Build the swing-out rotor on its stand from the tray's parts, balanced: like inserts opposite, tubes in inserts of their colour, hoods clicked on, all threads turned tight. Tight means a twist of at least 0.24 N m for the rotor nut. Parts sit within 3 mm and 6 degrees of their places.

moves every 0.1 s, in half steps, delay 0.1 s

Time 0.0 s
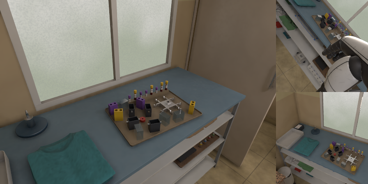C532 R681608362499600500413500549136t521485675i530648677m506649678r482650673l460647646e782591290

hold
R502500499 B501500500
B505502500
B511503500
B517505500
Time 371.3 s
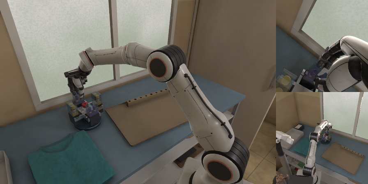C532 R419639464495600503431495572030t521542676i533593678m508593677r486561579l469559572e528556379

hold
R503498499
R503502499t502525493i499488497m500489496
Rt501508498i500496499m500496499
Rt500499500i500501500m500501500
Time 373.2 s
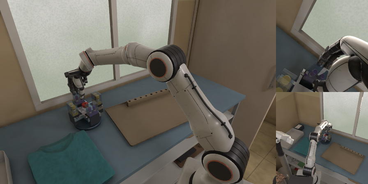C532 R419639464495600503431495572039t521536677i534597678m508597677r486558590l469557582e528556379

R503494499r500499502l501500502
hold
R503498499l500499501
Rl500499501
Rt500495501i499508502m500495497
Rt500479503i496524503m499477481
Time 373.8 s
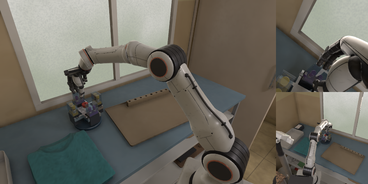C532 R419637464495600503431495572040t521536677i534597678m508597677r486557594l469555584e528556379

Rt501466502i493539501m499467456
Rt501456498i493541497m500470443
Rt501468496i492527495m501489455
Rt500481496i494513496m501498472
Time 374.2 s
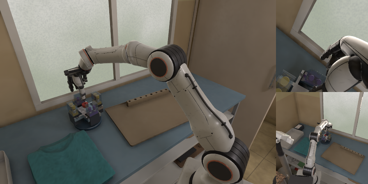C532 R419637464495600503431495572075t521503679i527636680m507563634r486557594l470555585e528556379

hold
Rm501500494
hold
Rm500500499
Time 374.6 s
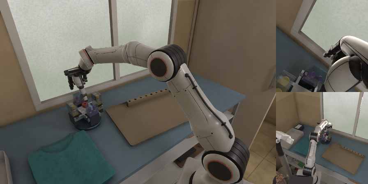C532 R419637464495600503431495572097t521484675i521645677m508562607r486557594l470555585e528556379

hold
hold
hold
hold
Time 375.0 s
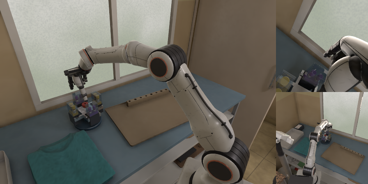C532 R419637464495600503431495572098t521484675i521645677m509562606r486557594l470555585e528556379

hold
hold
hold
R504484498t500507502i500498501
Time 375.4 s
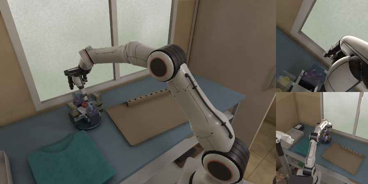C532 R419637464495600503431495572098t521484675i521645677m509562606r486557594l470555585e528556379

R508468498499504502500t500512502i500493501
R528450494495512504500t500516501i500488500
R548448487490520508500t500512500i500488500
R562460484488526511500t500509499i500490499
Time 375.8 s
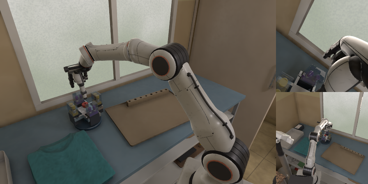C532 R422630463493600501435495576078t522499677i521634678m509562606r486557594l470555585e533551376

R568482481488530511500t500510500i500489500
R570498482487532513500t500513500i500487500
R570502482489530514500t500513500i500487500
R569508480490530513500t500511500i500488500
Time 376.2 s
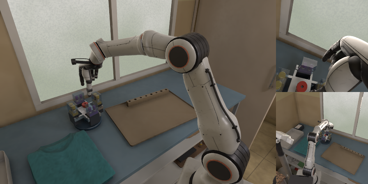C532 R434626460483598495452496588061t522509677i521622678m509562606r486557594l470555585e542544370

R570512478492532514500t500510500i500488500
R569518480492530514500t500509500i500488500
R569526480492530514500t500509500i500488500
R567542480493528515500t500509500i500488500
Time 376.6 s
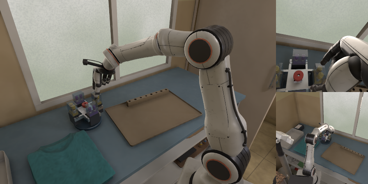C532 R448628456470595494474497596040t522523677i522607678m509562606r486557594l470555585e553537362

R561556482496526514500t500510500i500495500
R547566485496522510500t500510500i500495500
R534584483495514504500t500504499i500491498m500500499l501500499
R518588486494510501500t501513497i502478496m500500496r500501497l501501497
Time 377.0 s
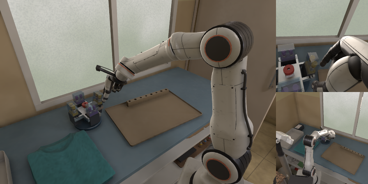C532 R461637454458591499493498600026t522534677i522602679m509562605r486557594l470555585e559534357

R514562492496508502500t500499500i499500500m500500499r500500499l501500499
R510556495t500501500i500501500m500500501r500500501l500500501
R508552498500502500500t499496502i498509502m500500503
R507552497500502500500i499503501
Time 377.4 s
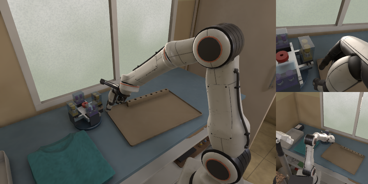C532 R463654452457590499498500600017t522538676i522592677m509562604r486557593l470555584e554537362

R505544496
R502534497501502503500
R501516498
hold
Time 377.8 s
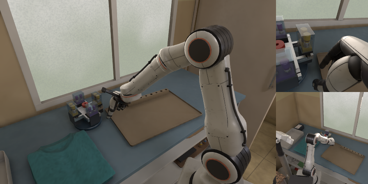C532 R464663451456590499499500600019t521538677i522595678m509561605r486557594l470555585e552538364

hold
hold
hold
hold
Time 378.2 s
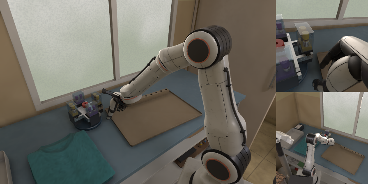C532 R464663451456590500500500600019t521538677i522595678m509561605r486557594l470555585e551538365

R498504499
R493510500r499500500
R487516501
R483522501i501500500m499500500
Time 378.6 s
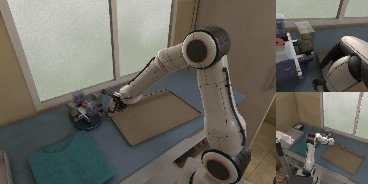C532 R463664451456590500500500600019t521538677i522595678m509561605r486557594l470555585e550539365

R481526500
R479526499
R481524500
R482522498
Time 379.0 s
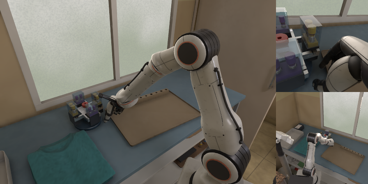C532 R458671452456590500499500600019t521538677i523595678m508561605r485557594l470555585e544543370

R484516499
R487506499
hold
R501500498
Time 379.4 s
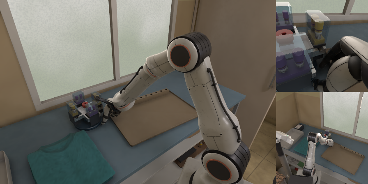C532 R455674452456590500500500600019t521538677i523595678m508561605r485557594l470555585e541544371

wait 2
R498500499
R496500500
R491500499t500499499
R489500498
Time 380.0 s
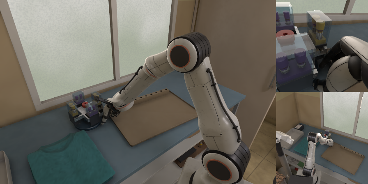C532 R454674452455590500500500600019t521538677i523595678m508561605r485557594l470555585e541544371

R489500498
R488498497
R484498495t500501500i500497499
R480500494t501505500i501494499m500500497r500501497l501500497
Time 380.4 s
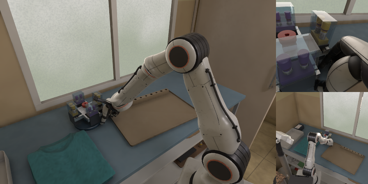C532 R453674452456590500500500600019t521538676i522595678m508561605r485557594l470555585e540545371

R477500495500498500500t502508499i502490498m500500495r500500496
R475500494t502509499i502489498r500500496l501501496
R471500494i502490498m501500495r500500496l501501496
R466500493t503506499i502492498m501500496r500500496
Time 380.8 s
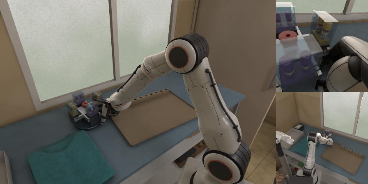C532 R452674452456590500502501600018t519539676i521595678m508562601r486557590l470556581e539545371

R462500493t503504500i501493499m500500496r500501496l501501497
R462500493t504501500i501494499m500500496r500501496l500501497
R464500494m500500496l500501497
R466502493m500501498r500502498l500500499
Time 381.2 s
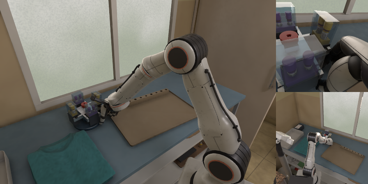C532 R451674451457590500503501600017t517542675i520598678m509562596r486557586l470557577e539546371

Rt505499501i501494499m500501500r500502500
Rt505500501i502493499m500500502l501499501
Rt505501501i502492499m500500501l501500501
Rr499500499l501500500
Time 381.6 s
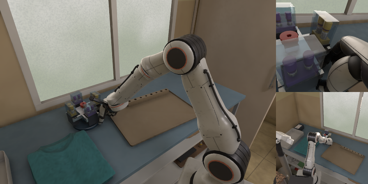C532 R449674451457590500502501600017t517542675i520598678m509562595r486559584l470557576e538546371

R474502493m500501499l500501499
R469500493t505499501
R463500491t505498501i502493499r500500501l501500500
R454500490t505497501i501494499m500499502r500500502l501499502
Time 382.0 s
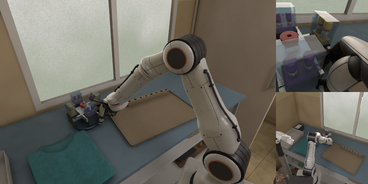C532 R449674451457590500503501600017t516543675i520599678m509563594r485559584l469558576e538546371

R448500489502494504500m500499504r500499503l501499503
R440500486t506496501m500499505r500499503l501499503
R433498486t507497501i502492499r500499503
R427498485501492506500t507499501i502488498m500500501r500500501
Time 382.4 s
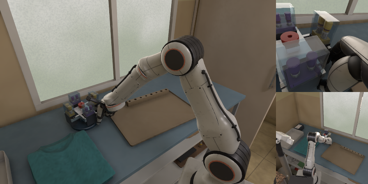C532 R445674451457590501504501600015t513545674i520602678m509561599r486558588l470556579e535547371

R421498484t508501501i502485498m500501497r500501497l500501497
R430500484502492504500t508503500i503483497m500500496l501501497
R447498486501494506500i502486498m500500496r500501496l501501497
R449498487t506502500i502489498m500500496r500501496l500501497
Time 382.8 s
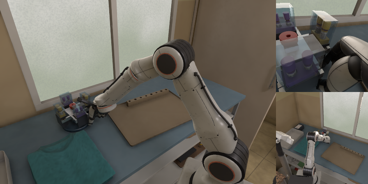C532 R435674448455589501502500600016t516543675i520598678m510562595r486559585l470557577e531550371

R445498487501494506500t506500500i502490498m500501496l500501497
R443498486t506498501i502491499
R443498486t506497501i502492499m499501501r500500501l501500501
R443498486501496506500t506499501i502491499m499500503r500500502l501499502
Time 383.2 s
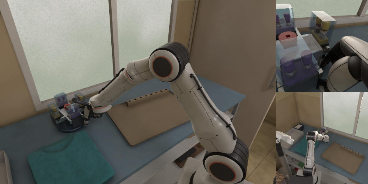C532 R427674447454589500502501600016t516543675i520599679m509563591r486559582l469558574e527553371

R445498487
R443498486501496506500t506499501i502492499m500500502
R443498486501496506500t506498501m500500502r500500501l500500501
R445498487i502493499m500500502r500500502l500500502
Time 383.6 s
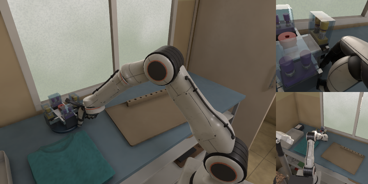C532 R420674445453588500502501600016t516543675i520599679m509562594r486559584l470557576e524555371

R445498487501496506500t505497501m500500503r500499502
R445498487i501493499m500500503r500499502l501499502
R443498486503496507500m500500503r500499502l501499502
R443498486
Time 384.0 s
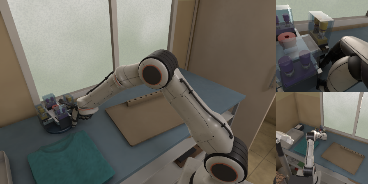C532 R411674444451587500502501600016t516543675i520599679m509562597r486558587l470556579e519559371

R443498486501496506500t506498501i502492498
R445498487m500501500r499501499l500501499
R446498485i502491498m500501499r499501498
R446498485503496507500t506502500i502487498m500501497r499501497l500501498
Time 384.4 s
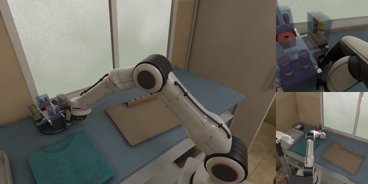C532 R404674443451587500502501600016t516543675i520600678m509562598r486559587l470557579e516562371

R446498485t506506499i503483497m500501496r500501497l500501497
R445498487t506509499i503480496m500500496r500501496l501501497
R445498487t506508499i503481496m500500496r500501496l501501497
R445498487t506506499i503483496m500501496l500501497
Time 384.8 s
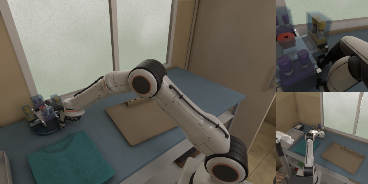C532 R397674441450587500501501600015t516544674i520599678m509563593r486560583l469558575e512566370

R446498485503496507500t506503500i502486497r500501497
R444498484t506501501i502488498m500501498
R444498484t506499501i502489498
R446498485t506498501i502490498m500500501
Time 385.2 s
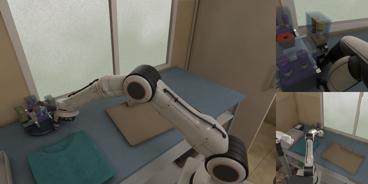C532 R389674439450586500501501600015t516545674i520599679m509564589r486560580l469559573e509570370

R447498486t506496501i502491498m500499502r500500502l501499501
R449498487503496507500t506496502i502493499m500499504r500499503l501499503
R452498486i502492499m500499505r500499504l501499504
R459498486t506499501i502490498m500500503l501499502
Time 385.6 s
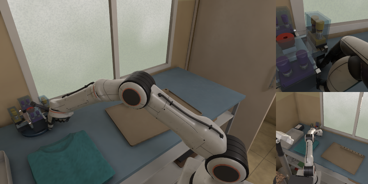C532 R381674438449586499501501600014t516545674i520599679m509563593r486560583l469558575e504577370

R464498489503498507500r499500500l501500500
R469498490t506496501i502491498
R473498490i502492499r500500501l501500500
R479498492t506498501i502490498r500500501
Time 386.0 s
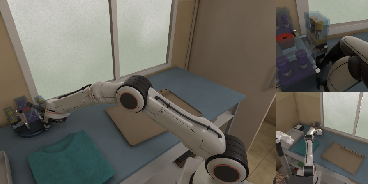C532 R378674437449586499501501600015t516545674i520599678m509563594r485559583l469558576e503579370

Rt506500501i502488498m500500499r500500499l501500500
Rt506501501m500501497r500501497l500501498
Rm500501496l500501497
Rr500501497
R485498493t506499501i502489498
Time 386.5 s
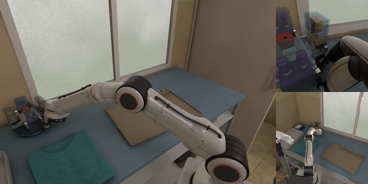C532 R377674437449586499501501600015t516545674i520599679m509564591r486560582l469558574e502579370

R492498495t506498501i502490498
R507496497t506497501m500499502r500500501l501500501
R528494501t505496502i501491499m500499504r500499503l501499503
R551488506502498501500i501496499m500499505r500499504
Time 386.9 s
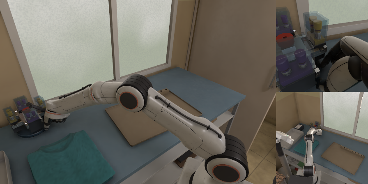C532 R378674437448585500500501600014t518544675i521596678m509564590r486560581l469559573e503578369

R571480511501498498500t500495501i499504501m499499513r500497511l501497510
R576470510499494494500t500491501i499509501
R573456508499490490500t501487501i500513501
R568442505501488484500t501484500i500516500r500500503
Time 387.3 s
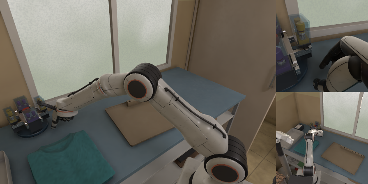C532 R391670439449586499498500600019t521538676i521596678m509561602r486557591l470555582e511567369

R561434500501484479500t500482500i500517500m500500501l500500501
R556430497501484479500i500513500m500500501
R555430499501484479500
R553430498501482479500
